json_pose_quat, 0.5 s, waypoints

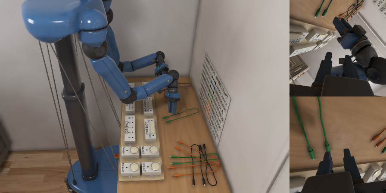R 484 -74 81, -1 -44 -90, 45 -81 38, 25. L 442 114 184, 3 -94 -34, 61 -25 75, 25. Base. Camera 251 -1222 1059, 4 80 -60, 100 -5 1
{"right": {"position": [0.484, -0.074, 0.081], "rotation": [0.216, 0.949, 0.223, -0.058], "gripper": 0.025}, "left": {"position": [0.442, 0.114, 0.184], "rotation": [0.548, 0.772, 0.271, -0.174], "gripper": 0.025}, "base": [0.000, 0.000, 0.000]}

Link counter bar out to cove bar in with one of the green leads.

{"right": {"position": [0.487, -0.074, 0.043], "rotation": [0.088, 0.937, 0.201, -0.272]}, "left": {"position": [0.442, 0.113, 0.184], "rotation": [0.547, 0.773, 0.270, -0.173]}, "base": [-0.001, -0.001, -0.001]}
